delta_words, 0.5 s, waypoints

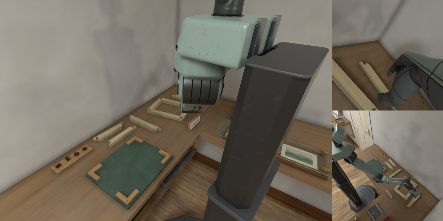R 159 580 1237, -1 100 -2, 18 2 98, 36, tips 20 18 149, 20 94 150, 8 52 90, -13 48 80. Base. Camera 720, 0 54 84, 100 -1 0

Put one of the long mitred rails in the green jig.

R right 28 down 81 away 43 tipaway 1 cw 23 tipright 1 close 1t500501500i500499500m500499500r500500500 B500500500
